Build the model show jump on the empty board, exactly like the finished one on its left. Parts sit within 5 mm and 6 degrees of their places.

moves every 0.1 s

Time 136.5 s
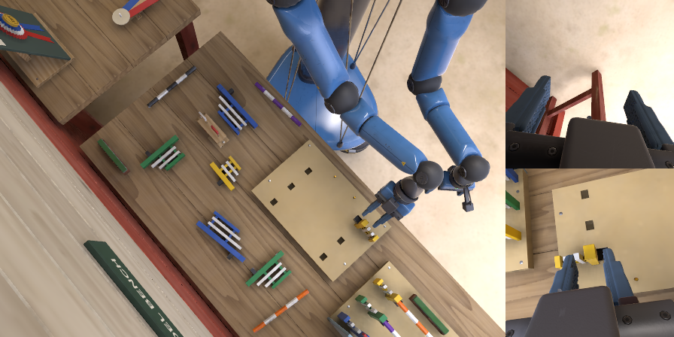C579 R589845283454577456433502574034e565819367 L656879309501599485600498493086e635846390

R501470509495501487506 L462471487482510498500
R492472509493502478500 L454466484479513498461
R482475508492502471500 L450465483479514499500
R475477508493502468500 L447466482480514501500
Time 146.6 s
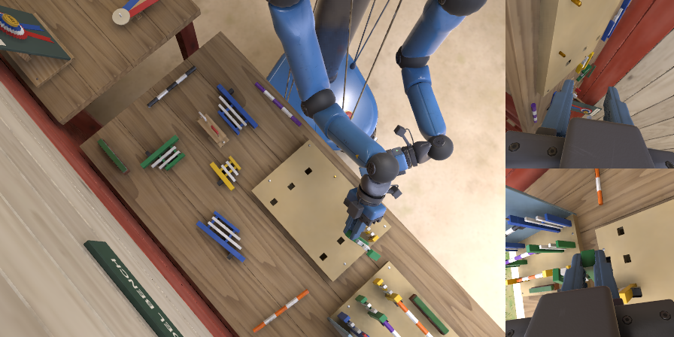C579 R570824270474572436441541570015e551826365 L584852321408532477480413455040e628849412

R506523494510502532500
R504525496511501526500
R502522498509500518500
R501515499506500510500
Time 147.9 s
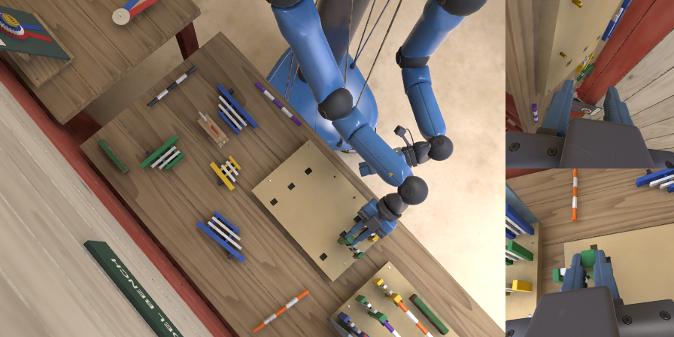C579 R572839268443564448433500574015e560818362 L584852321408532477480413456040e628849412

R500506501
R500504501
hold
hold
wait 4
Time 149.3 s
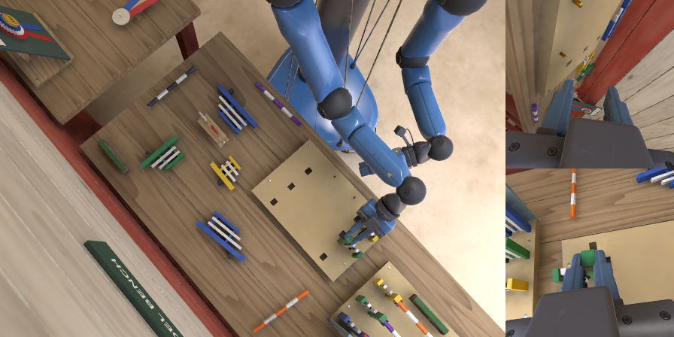C579 R572842268443564448433500574015e560819362 L584852321408532477480413456040e628849412

R500506500500500500519
R500504500
R500502500
hold
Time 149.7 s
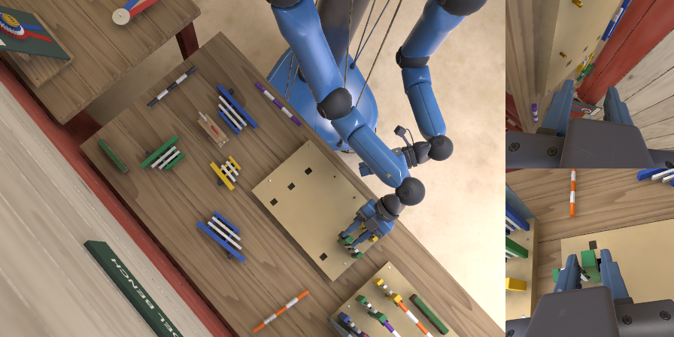C579 R572844268443564448433500574033e560819362 L584852321408532477480413456040e628849412

hold
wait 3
R502497502
R504492503
R506486506
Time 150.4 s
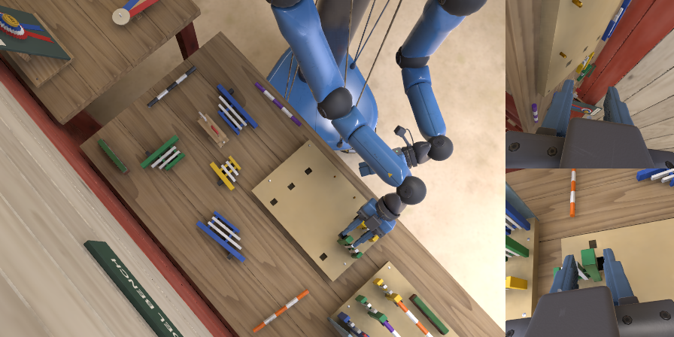C579 R573842269443564448433500574034e560819363 L584852321408532477480413456040e628849412

R508481509500500499500
R505479513500497497500
R499480516500494495506
R484490520502490493500
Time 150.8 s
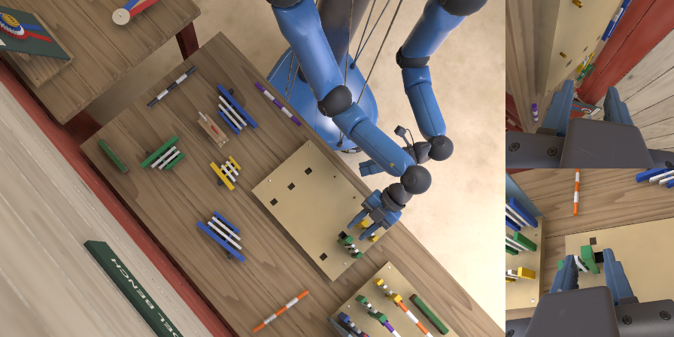C579 R575834274448566446430503571034e560822366 L584853321408532477480413456040e628849412

R470500524505486492500
R461507527508482494500
R456509528508480496500
R453511529508478497500
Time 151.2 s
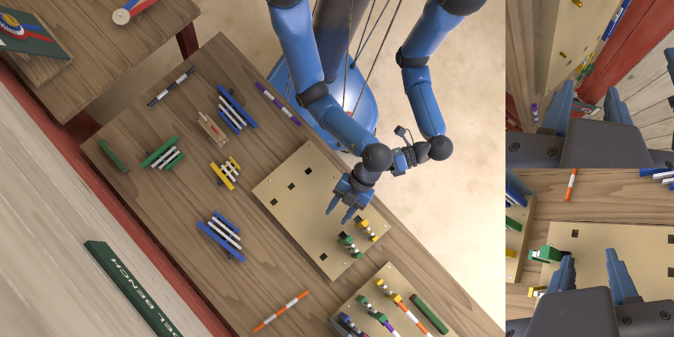C579 R559835285470576442414505551040e544836376 L584852321408532477480413456040e628849412

R451512530508477499500
R451512530508477501500
R450512530507478502500
R450513529506478502500
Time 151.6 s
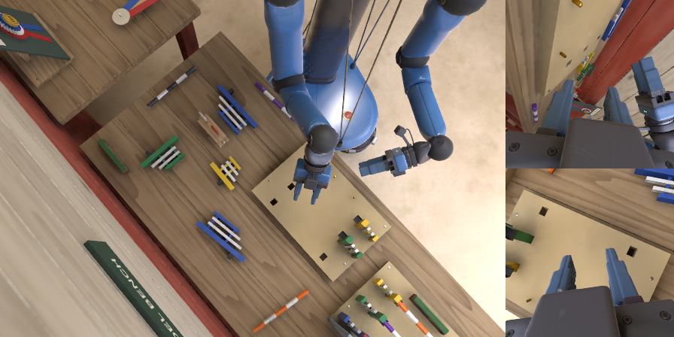C579 R537841298490582444402500518040e528844390 L584852321408532477480413456040e628849412

R450513529505479503500
R450513530504480503500
R451513529504481502500
R451513528503482501500
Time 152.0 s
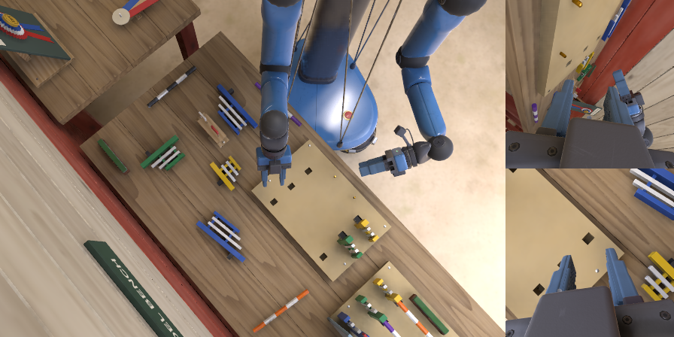C579 R515846311505586449401497487040e519848402 L584852321408532477480413456040e628849412

R451514528501483500500
R451514527499484499500
R452513526497486498500
R452514526495487497500
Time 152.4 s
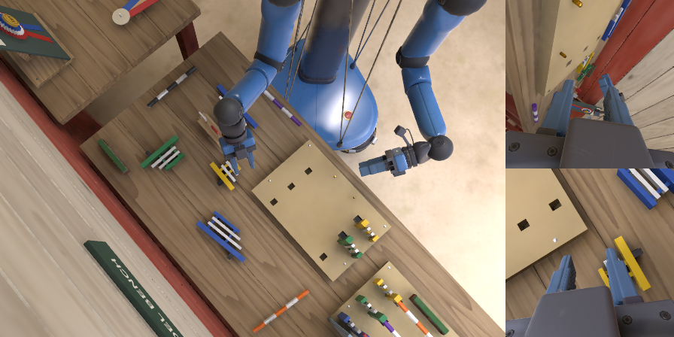C579 R494852323519585450407499463040e515848409 L584852321408532477480413456040e628849412

R452514525493487496500
R452515524491487495500
R454516522488487494500
R461516518488489494500
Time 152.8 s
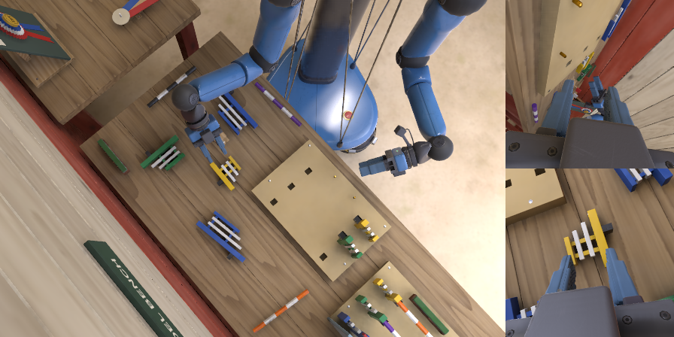C579 R473859333537574444417500445040e509848409 L584852321408532477480413456040e628849412

R470514512489491494500
R484512505493494495500
R496509499497496497500
R501505498500498499500
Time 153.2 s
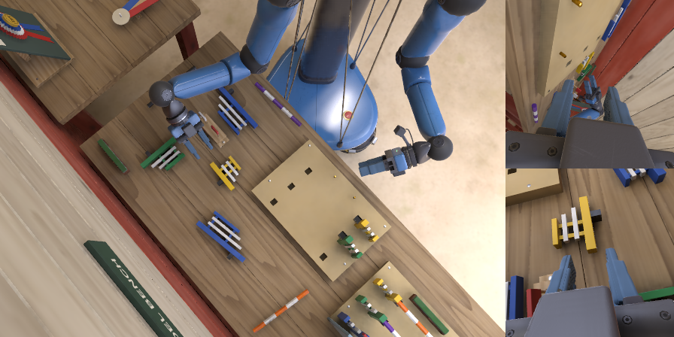C579 R465864336549564440423500436040e504847408 L584852321408532477480413456040e628849412

hold
R500500500
hold
hold
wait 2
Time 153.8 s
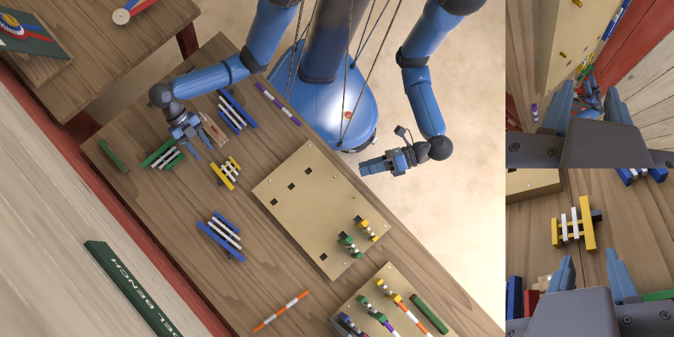C579 R465865335549564441423500436040e503847408 L584852321408532477480413456040e628849412

R500501499
hold
R500500500
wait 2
R505506494
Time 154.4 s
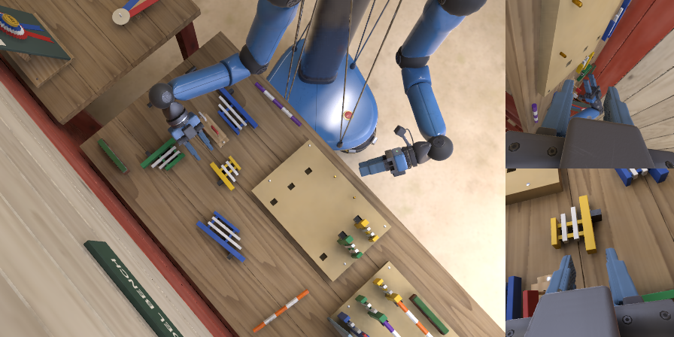C579 R465865335549564441423500436040e503847408 L584852321408532477480413456040e628849412

R510512487
R513516484
R513517484 L500500500
R512515486
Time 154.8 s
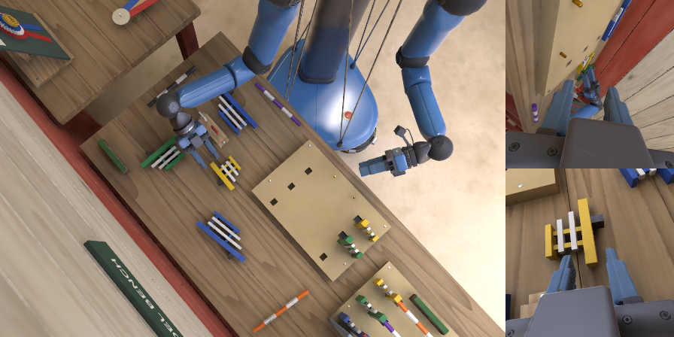C579 R470872329549564441423500436040e506847408 L584852321408532477480413456040e628849412

R509512489500500500460
R505507493
R503503497
R501501499
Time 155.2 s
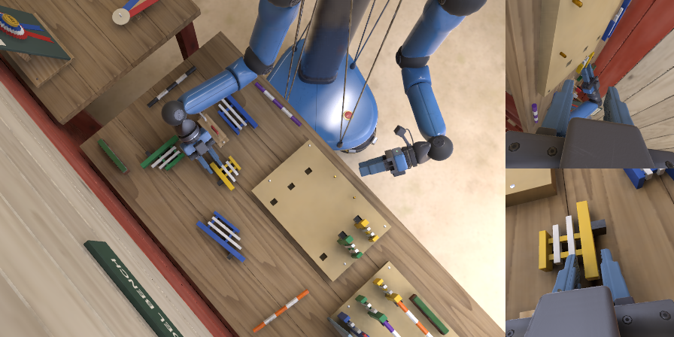C579 R473875325549565441423500436021e507848408 L584853321408532477480413456040e628849412

hold
hold
hold
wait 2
R500496500 L498494496498502501500
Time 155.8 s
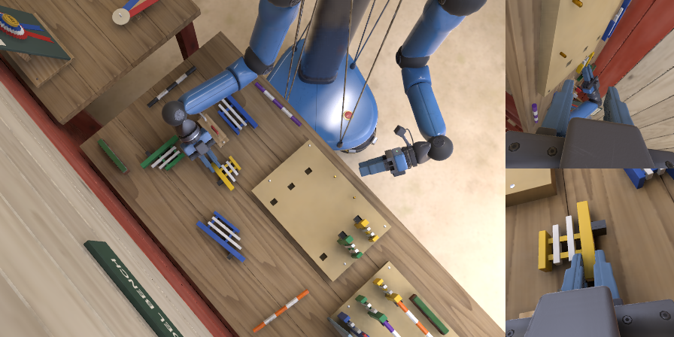C579 R473875325549565441423500436015e507848408 L584852321408532478480412456040e628849412

R501489500 L496487491495504503500
R503478499500500499500 L493477483490506507500
R507467499500501496500 L490468476485509510500
R519456498502504488500 L486462472483511512500
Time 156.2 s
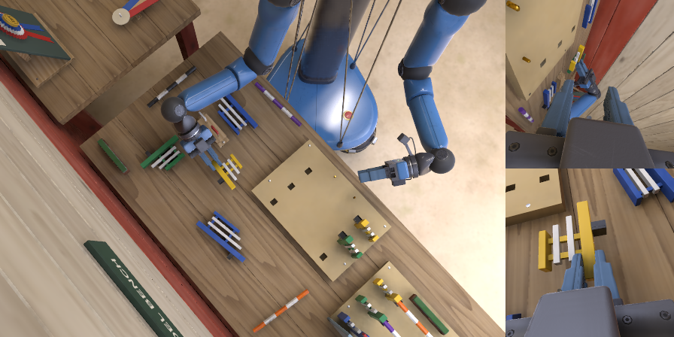C579 R475864325551563441422504438015e507847407 L580841312403518484487404474040e629848402

R533449497504507481500 L482461473484511512500
R543451496507508475500 L478468479488510510500
R549457497509507470500 L476478486492509508500
R552464497512506467500 L480489493497507504500
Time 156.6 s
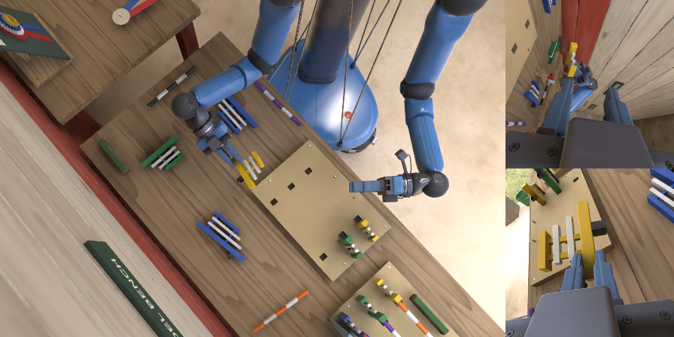C579 R494844324565548441424541450015e509848408 L571829304400503497498400491040e629845385

R554470497515504464500 L486496498499504501500
R555475497518502463500 L494499501
R555480497521500464500
R555483498523497465500
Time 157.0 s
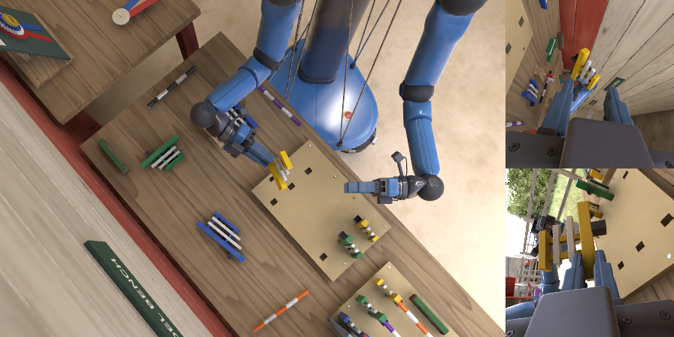C579 R518834323583525450457586471015e514849410 L568828304400502500498400492040e628844382

R554486498525495467500
R549488499524493471500
R541489499521493476500
R529491499516494483500
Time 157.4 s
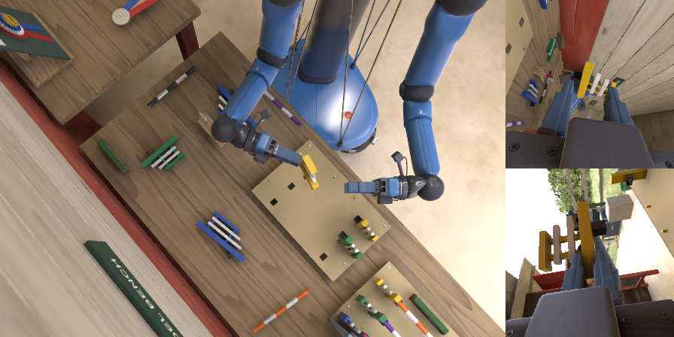C579 R538828322593505464496600502015e517849412 L568829304400502499498400492040e628844382

R517494500510496489500
R508497500505498495500
hold
hold
hold
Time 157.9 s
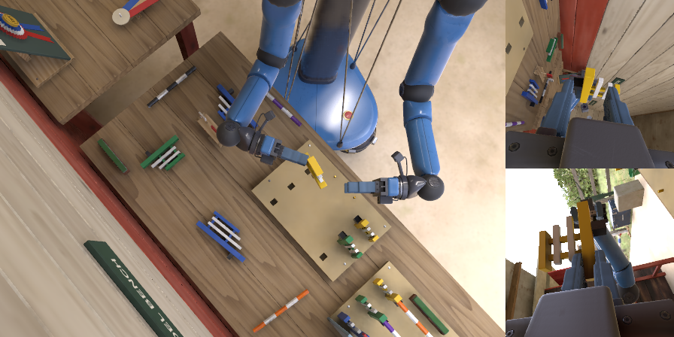C579 R541827322594501467502600509015e518849412 L568828304400502499498400492040e628844382

L490499500
L479500500
L474500500
L473500500
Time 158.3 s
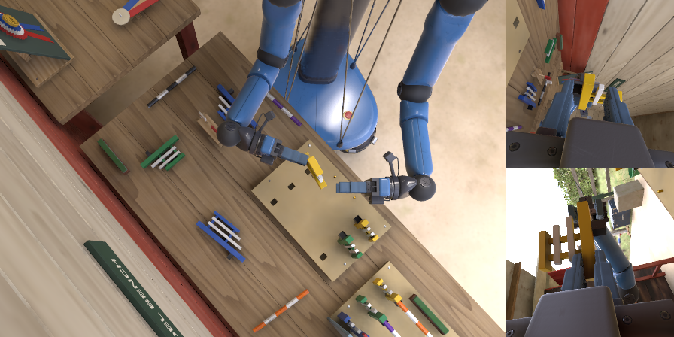C579 R541827322594501467502600509015e518849412 L561828304400502500498400492040e626844382

L476500501
L482500501500500500460
L489500500
L495500500
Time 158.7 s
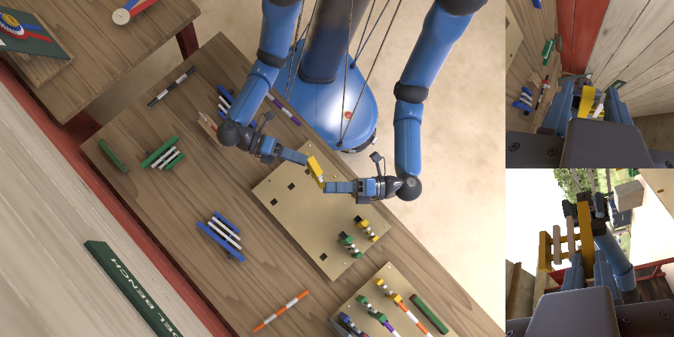C579 R541827322594501467502600509015e518849412 L553829303400502500498400492040e623843381

L498500500
hold
hold
hold
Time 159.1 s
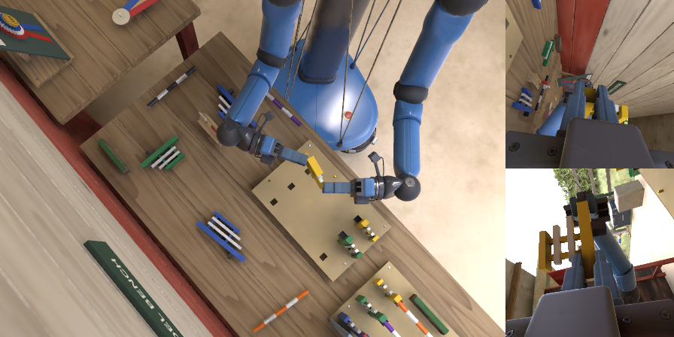C579 R541827322594501467502600508015e518849412 L552829303400503500497400492015e623843381

hold
hold
R500500500500500500525
hold
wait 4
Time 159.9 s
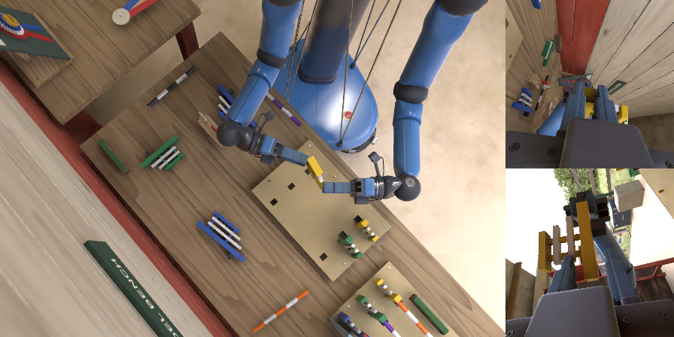C579 R541827322594501467502600508040e518849412 L552829303400503500498400492015e623843381

R500499501
hold
R498500501
R495500502
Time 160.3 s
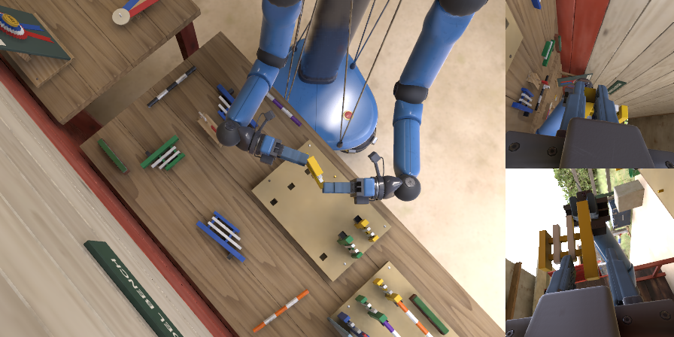C579 R541827322594501467502600508040e518849412 L552829303400503500498400492015e623843381

R489499504
R482499506
R474500509500503501500
R464501512499507504500
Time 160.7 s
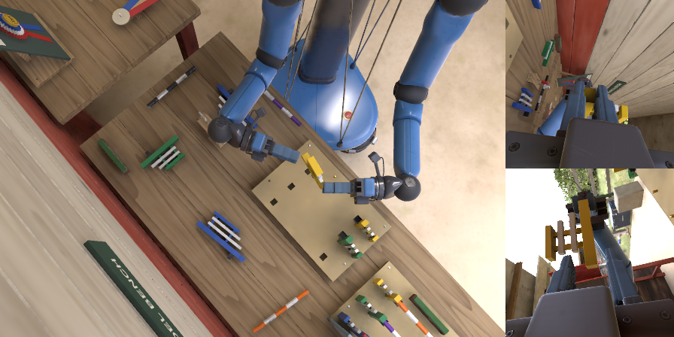C579 R533827325594502465501600508040e517849412 L552829303400503500498400492015e623843381

R459502513498513510500 L500500503498500499500
R458505511497519517500 L499501506493499495500
R459507510498522522500 L497502510484499489500
R459509510499523524500 L495504515474498483500
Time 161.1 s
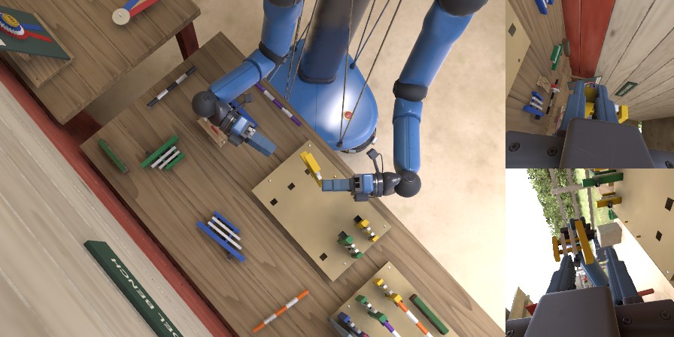C579 R514829330579520442481598507040e519849416 L551829306401511498489401504015e623844383

R459510510501523524500 L495505518467497479500
R458512511503522525500 L495506518465497477500
R456514513505521525500 L496506517465497476500
R454516514507520525500 L496506517464497476500
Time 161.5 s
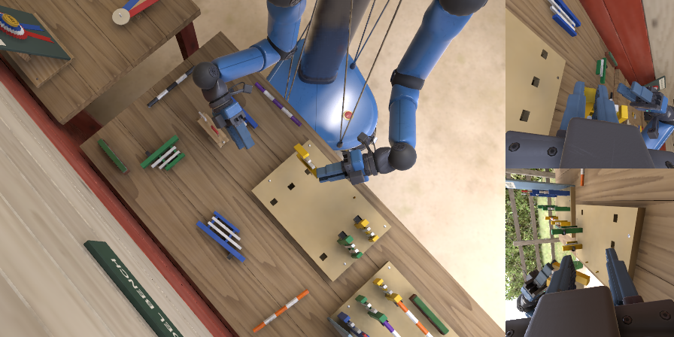C579 R496835334544545423451585522040e525849421 L549832313410539480456425549015e622847393

R452518515510519525500 L496507516464497476500
R451520517513517525500 L497508515465497477500
R450522519515515524500 L498512514468498479500
R450525520517513523500 L498518513473498482500
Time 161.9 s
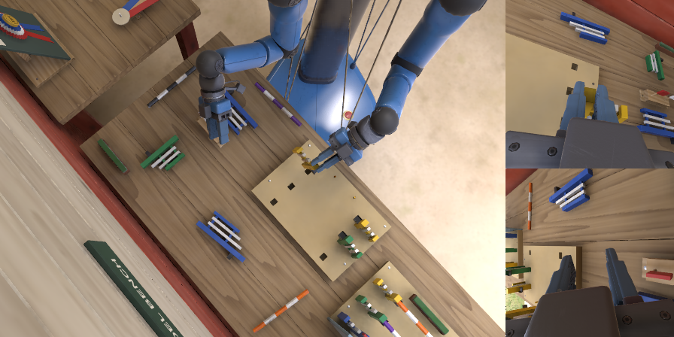C579 R475843342504567426434557549040e527849422 L547836320428551452436479574015e624849406

R450527521519512521500 L498519509481498488500
R451528522521510519500 L500515504491499494500
R455528521521508517500 L500509501
R461526518520506513500 L500504499500500500500
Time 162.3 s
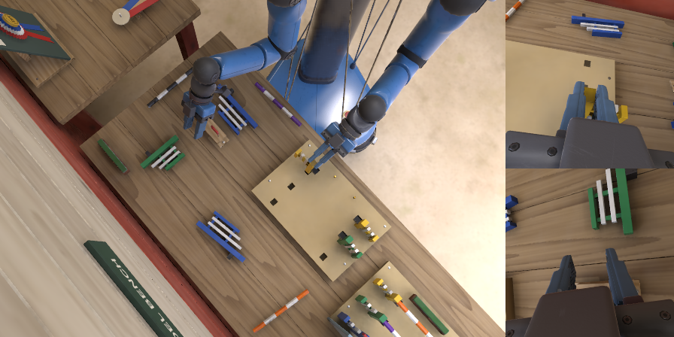C579 R454856351473582450431520570040e524849421 L547842323435550442433500574015e629849413

R471520514516504509500
R481513509511503506500
R490507505506501503500
R496502502
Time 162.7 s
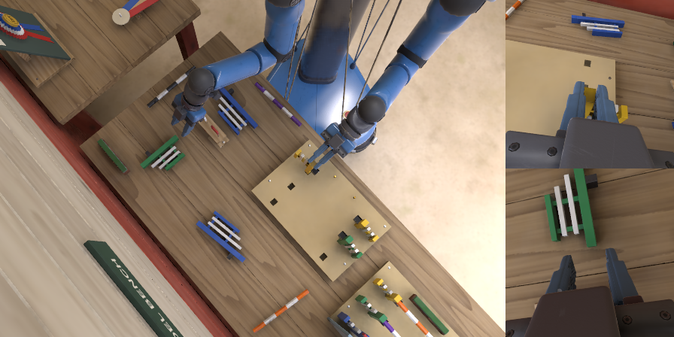C579 R444862355463587466433501574040e521849418 L547843323435550442433500574015e629849414

hold
hold
L500503500
L501506500
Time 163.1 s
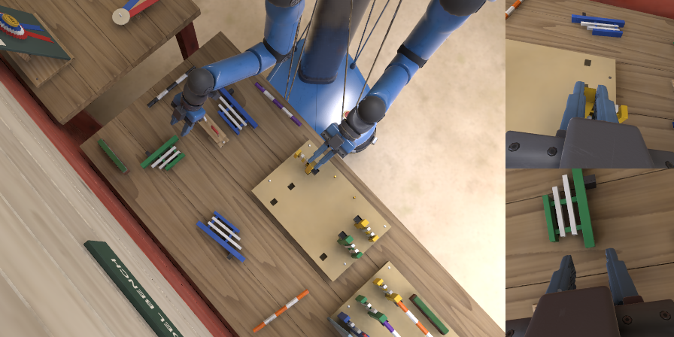C579 R444862355463587466433500574040e521849418 L547844323435550442433500574015e629849414

L501507500
L501506500
L500505500
L500504500
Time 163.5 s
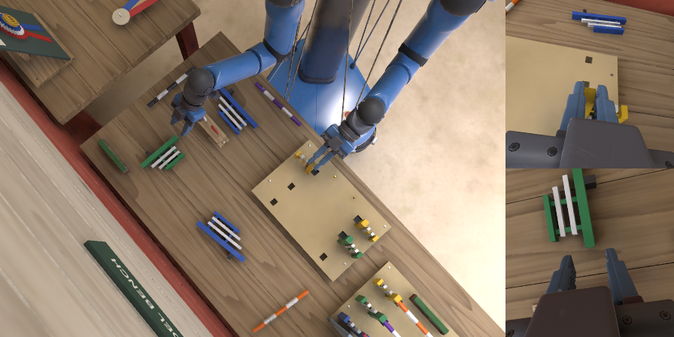C579 R444862355463587466433500574040e521849418 L547846323435550442433500574015e630849415

hold
hold
hold
L500503500
L500507500
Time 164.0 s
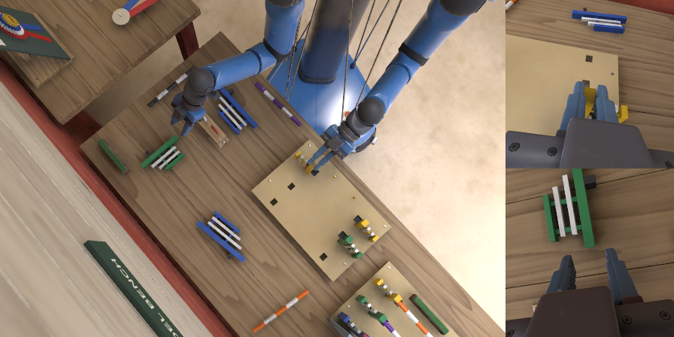C579 R444862355463587466433500574040e521849418 L547848323435550442433500574015e630849415

L500507500
L500505500500500500519
L500504500
hold
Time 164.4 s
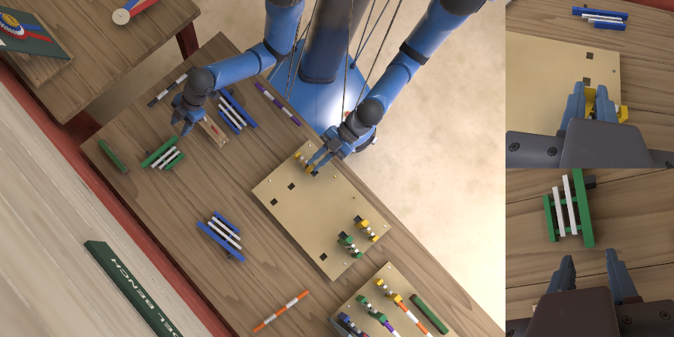C579 R444862355463587466433500574040e521849418 L547850322435550442433500574015e631849416

L500501500
hold
hold
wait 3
R497509497 L502497502
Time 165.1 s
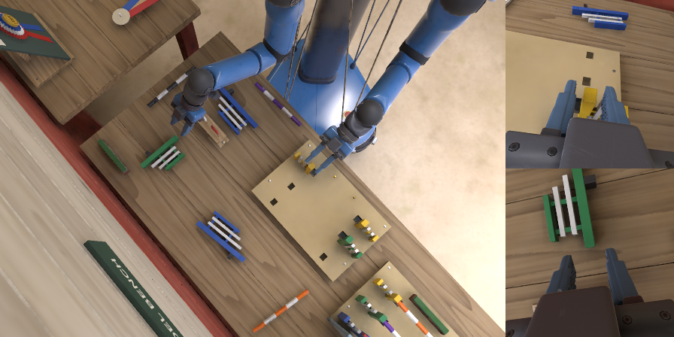C579 R444862355463587466433500574040e521849418 L547850322435550442433500574034e631849416

R493518493 L504493504
R490523491 L507488506
R490523491 L509484508
R491520492 L510483509
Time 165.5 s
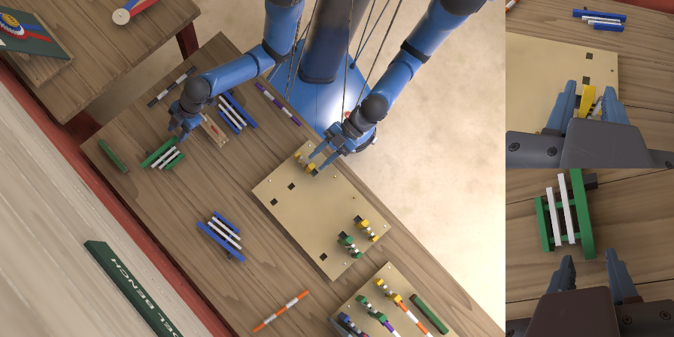C579 R440872351463587466433500574040e520849418 L550846325435550442433500574034e632849418

R493516494500501501460 L510483509
R496510496 L508486507
R499505498500500500500 L506490505
hold
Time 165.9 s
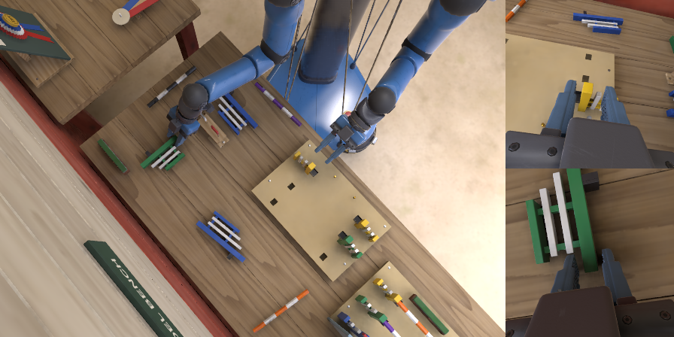C579 R438877349463587467434500575024e520849417 L554840328435550442433500574034e633849419

hold
L500500500
hold
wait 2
R500496500 L500497497498503499506
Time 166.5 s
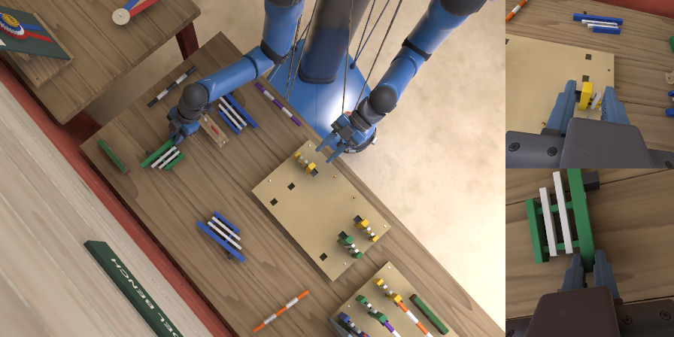C579 R438877349463587467434500575015e520849417 L554839328435550442433500574034e633849419

R500490500 L499493493496508498500
R501481499499498501500 L498488487493516496500
R505473496498494502500 L498484482490523494500
R518470488495482503500 L498481481487528495500
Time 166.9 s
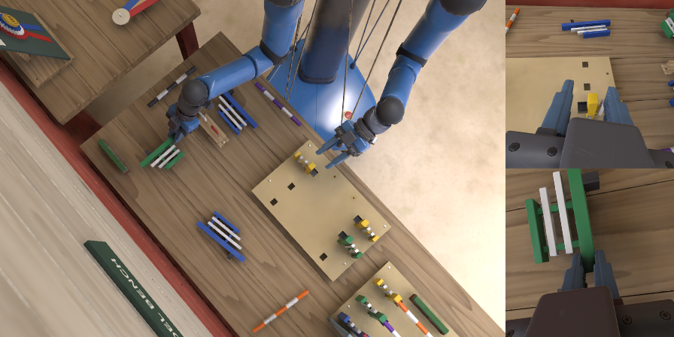C579 R439869349463586464430500572015e519849416 L553835323426549453452511587040e627849411

R531472480493470504500 L498481482484531497500
R537476477492464505500 L498481483483532500500
R539480477491462506500 L497481485483532502500
R539482477490462507500 L496482488483532504500
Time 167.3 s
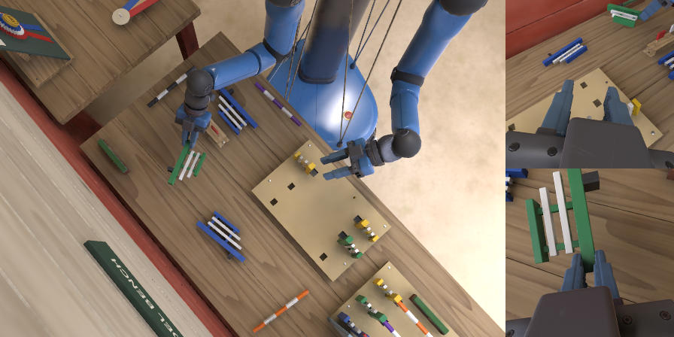C579 R454858340482578440404500529015e521849418 L552826316411541481497535594040e622846391

R539483478489462507500 L496484489484532507500
R539485479487463507500 L495484491487531510500
R539485480485464508500 L493484493489529512500
R538485481483465508500 L490488496492525513500
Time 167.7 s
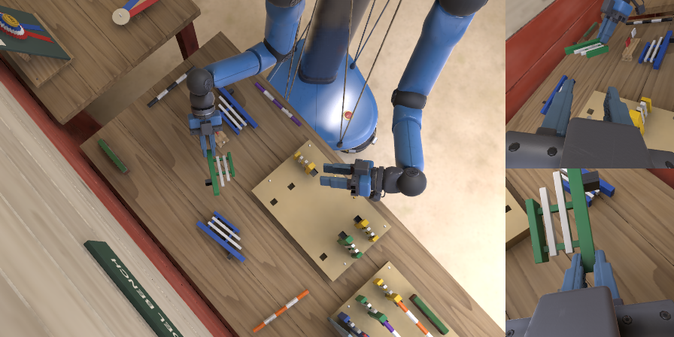C579 R472851331512564424404488475015e522849419 L550819311406528518531556577040e620839371

R538485482482465507500 L487491500495520511500
R537485483480466506500 L487496503498513507500
R537485483478468506500 L489499504500507503500
R537485484476470504500 L494500503
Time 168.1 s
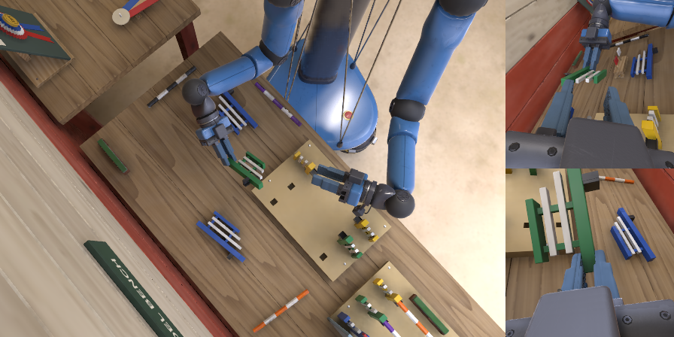C579 R488845323546544423429466438015e518849416 L545817312409518538540563567040e616833363

R536485486476471503500 L498500501
R532486488478475501500
R527488490481481500500 L500500500500500500500
R518492493486487499500
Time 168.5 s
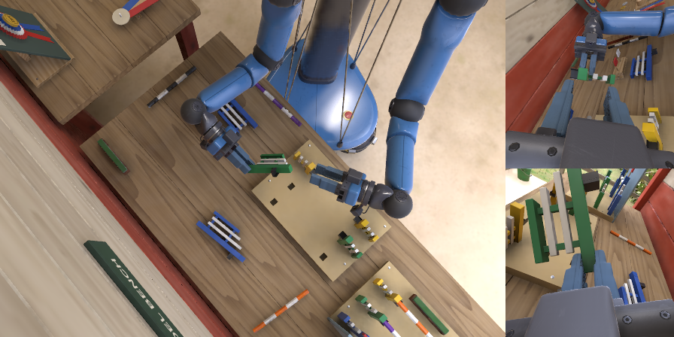C579 R502839318572521434455442432015e514849411 L544817312409518538540563566040e616833363

R511495496491492499500
R505497498
hold
R500500501500500500500
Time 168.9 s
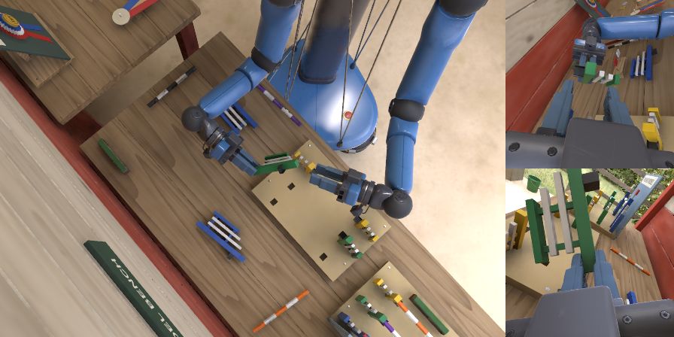C579 R505837317577515438460437434015e513848409 L544817312409518538540563566040e616833363

hold
R500500500 L499500501
L491502504
L482503507
L477504510
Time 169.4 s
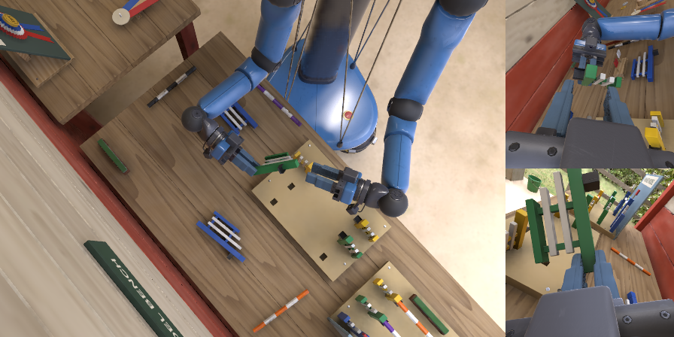C579 R505838316577515438460437434015e513848409 L540818314409518538540563566040e614834364

L476504511
L479504510
L484503507500500500460
L490502504
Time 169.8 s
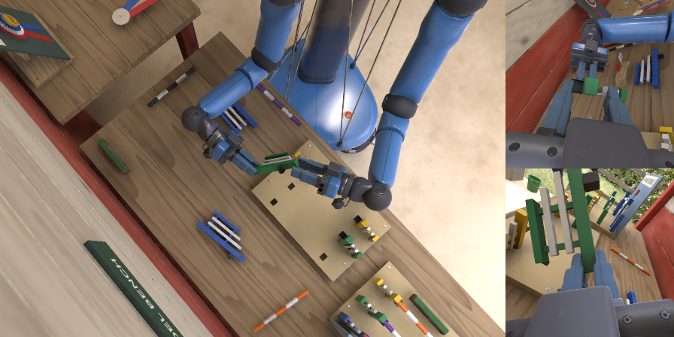C579 R505838317577515438460437434015e513848409 L531820317409518538540563566040e611834366

L495501503
hold
hold
hold
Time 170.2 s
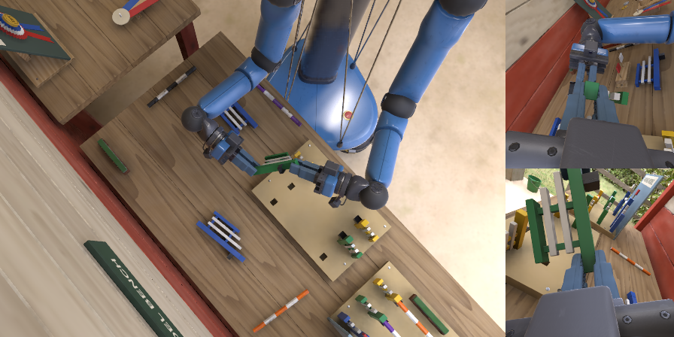C579 R505838317577515438460437434015e513848409 L530820318409518538540563566015e610834367

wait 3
R500499500500500500525
hold
hold
L500500500
hold
